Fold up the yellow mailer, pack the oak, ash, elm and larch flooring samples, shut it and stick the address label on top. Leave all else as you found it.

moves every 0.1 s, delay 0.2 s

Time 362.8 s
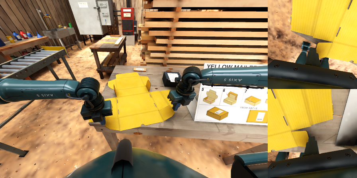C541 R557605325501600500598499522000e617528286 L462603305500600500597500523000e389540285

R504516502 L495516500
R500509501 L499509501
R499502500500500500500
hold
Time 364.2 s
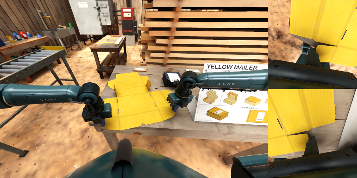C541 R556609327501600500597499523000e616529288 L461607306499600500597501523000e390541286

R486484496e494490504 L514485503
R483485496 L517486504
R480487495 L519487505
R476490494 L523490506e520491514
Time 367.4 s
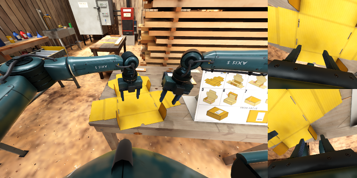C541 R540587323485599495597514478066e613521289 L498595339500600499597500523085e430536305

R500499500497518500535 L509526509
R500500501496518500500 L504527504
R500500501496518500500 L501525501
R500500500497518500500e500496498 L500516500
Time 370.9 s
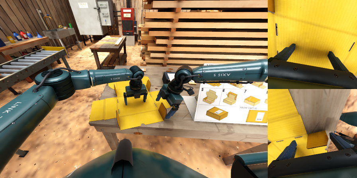C541 R538603327479598495522500403110e610524294 L502611344500600501597500523109e437545306

R500492511499502500500
R500492512499504500500
R500493514500506500500
R500493515500506500500
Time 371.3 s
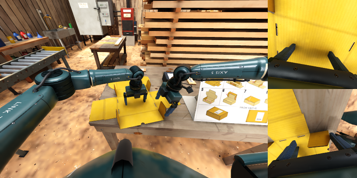C541 R538601330479598494520498402110e609524295 L502611344500600501597500523109e437545307

R500493518500507500500
R500494520500508500500
R500496522500509500500
R500497523500509500500
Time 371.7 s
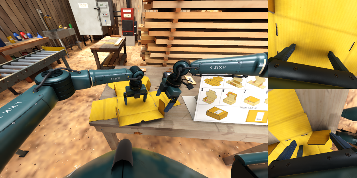C541 R538597335479597493510495401110e607522296 L502611345500600501597500523109e437545307

R500499524500508500500
R499501524500508500500
R499504525501507500500e489498508
R498506524501505500500
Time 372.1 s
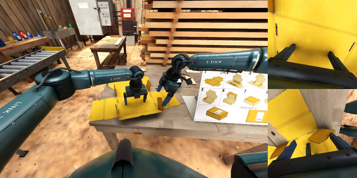C541 R538594342478597493499492400110e604522299 L502611345500600501597500523109e437545307

R498509522501504499500
R498508520502503499500
R499491515503499500500
R499474512503495500494
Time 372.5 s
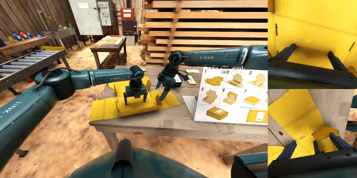C541 R537595350478597493493492401110e599522302 L502610344500600501597500523109e437545307

R492475524504491500500
R485490538503488500500
R482500546503487501500
R482504545503487501500
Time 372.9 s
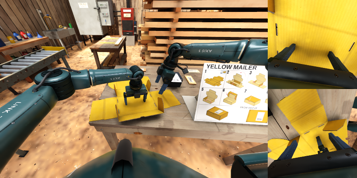C541 R533586360478598495505496400104e592521306 L502610344500600501597500523109e437545307

R485513539503489501500
R488521530502492501500
R494517517501496500500
R498508507
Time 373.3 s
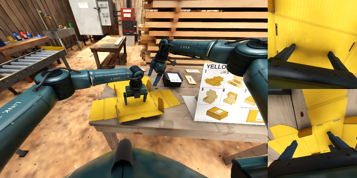C541 R527591375478597495521499402104e576528314 L502610344500600501597500523109e437545306

hold
hold
hold
hold
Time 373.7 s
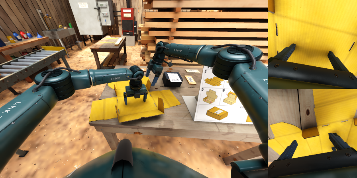C541 R526592377478597495522500402104e574530315 L502610344500600501597500523109e437545306

R500502502
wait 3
R501512501 L497519498
R501523500 L497519498499500504500
R502529499e502509500
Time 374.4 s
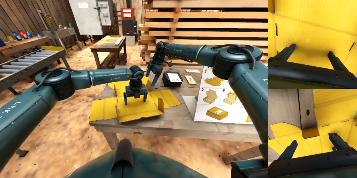C541 R526593377478597495522500402104e574530315 L502610344500600501597500523109e437545307

R502526499 L496520498498500504500
R502517496
R502507494
R502498494
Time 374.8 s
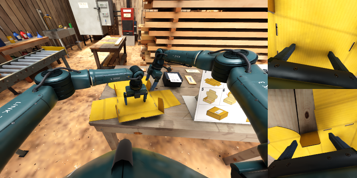C541 R527603375478597495522500402104e576534315 L502610344500600501597500523109e437545307

R503495494500499500500
R504495493500497500500
R504495492500495500500
R505495491500494500500
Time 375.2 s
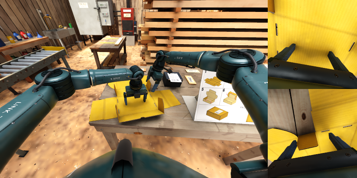C541 R528601373478597496523502403105e580531313 L502610344500600501597500523109e437545307

R505496489500493500500
R507496487499493500500
R507497485499492499500
R508498484498491499500
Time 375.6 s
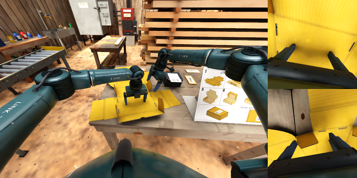C541 R530597369477597497532505405106e585529311 L502610344500600501597500523109e438545306

R508499482498490499500
R508501480497491499500
R508504479497493499500
R507506478496496499500
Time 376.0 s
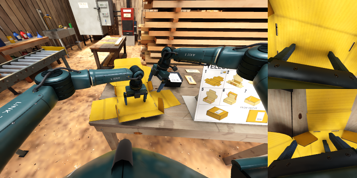C541 R532594364478597497541507409106e591526308 L502610344500600501597500523109e438545307

R506508478495498498500
R505511479e508499495
R505514480e508500495
R505517483e506501496
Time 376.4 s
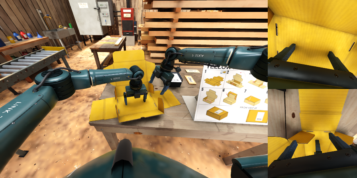C541 R535593355477597496545506411105e597525304 L502611345500600501597500523109e438545307

R504518486 L496516498
R503516492 L493497498498500503500
R503514497 L490475496499501502500
L493456491502501500500
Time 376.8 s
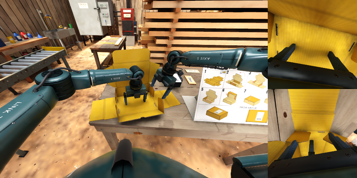C541 R535595350477597495546507411103e601525302 L502610345500600501597500523109e437545307

L497452482504500500500
L504462469507500501500
L511474460508500502500
R502512500495500495500 L520486456508498503500
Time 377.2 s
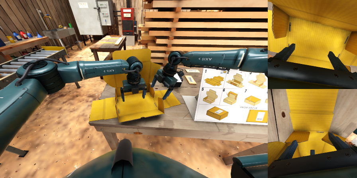C541 R536595350477597495546507411103e601525301 L499593338500600505597499522110e430534305

R502511500494501492500 L528495458508496503500
R502511500494501491500 L534501459507496502500
R502511500494501491500 L535506462506496502500
R502511500494501491500 L530516468505496502500
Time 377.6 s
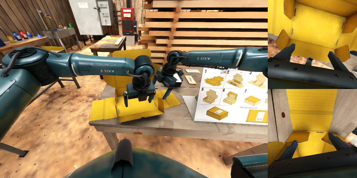C541 R535594350481598493546503411103e598523303 L509588319495598518597500526110e438528306

R502511499494501491500 L522524476504497501500
L512519487
hold
hold
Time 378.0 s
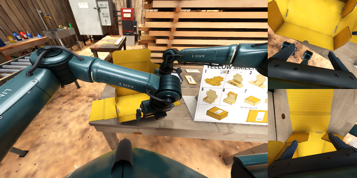C541 R535594350489599491545497411103e594522305 L520594306492597525595500530110e451529305

L500501502500500500500
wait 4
L500501503
L500502503
hold
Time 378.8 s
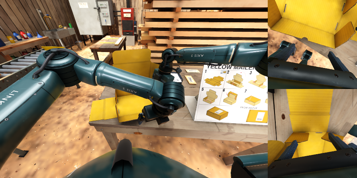C541 R535594350489599492545497411103e594522305 L521595306492596525595500530110e451530306

hold
hold
L500517502
L500530504
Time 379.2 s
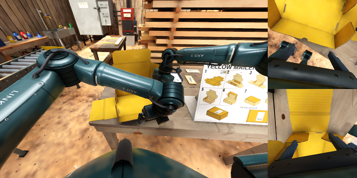C541 R535594350489599492545497411103e595522305 L521595306492596525595500531110e451530306

L498524510
L496508517
L495496520
L496489521
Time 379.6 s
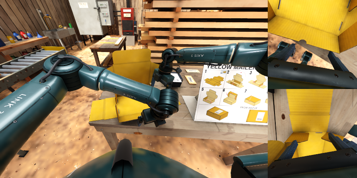C541 R535594350489599491545497411103e595522305 L519603311492596525595500530110e451534306

L496486521
R502509499496501497500 L495489523500499500500
R500509498496506496500 L494493525
R497509497496511495500 L495497525
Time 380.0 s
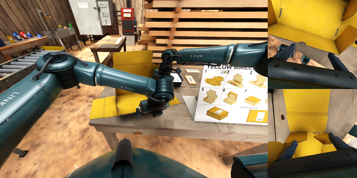C541 R535594350490599491545496411103e594522305 L518598318492597525595500530110e448532306

R496509497496514494500 L497499517
R497510497496514494500 L498501508
R499512497498510495500
R500514497499506497500
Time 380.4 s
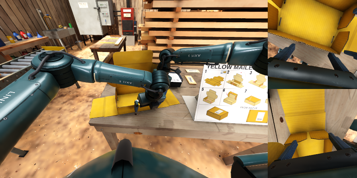C541 R533594349493599492529494404104e592520306 L516597324492597524595500530110e446531306

R502516497500504498500
R502518497500503498500
R502520497500502498500
R502521497
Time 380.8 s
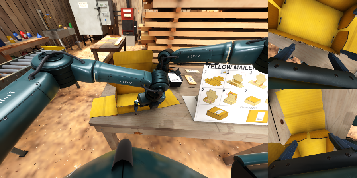C541 R533595349495600496523497403104e592519306 L516597324492597525595500530110e446531306

R502521497500501499500
hold
L500501503
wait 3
R502521497499501499500 L497500500500500500460
R502521497498501499500 L482496485497506499460
R502520497497501499500 L463491470494511499460
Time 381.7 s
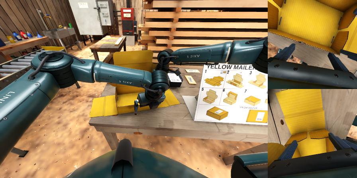C541 R533594349495600496523497403104e591519306 L516597324492597525595500530110e446531306

R502520499498501498500 L448492472493509499460
R501520502499501499500 L441496483493503499460
R501520504 L437498491492500499460
R501520506500501499500 L436499493492500499460
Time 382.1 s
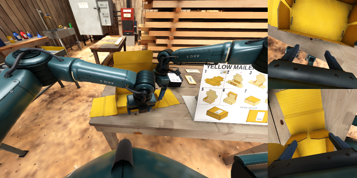C541 R533595350495600496523497403103e591520306 L496594314497598518598500519072e423529304

L437500494492500499460
L437500496493500499460e441501464
R501521502 L438500504493500500460
L440501515494500500464
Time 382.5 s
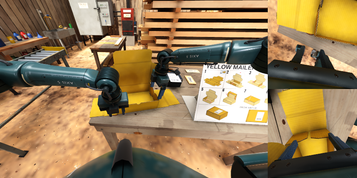C541 R532594351495600498523499403102e591520307 L469593311499600508598499519036e396531291

L445503529
L449504540497499500500
L452504545497500500500
L454507543498500499500
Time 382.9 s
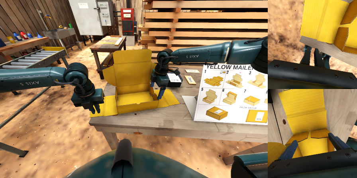C541 R532595351495600498523500403102e591520307 L446593321500600503598499519000e383533279

L466525533500500493500
L480541520502500488500e490519488
L491533510502500490500
hold
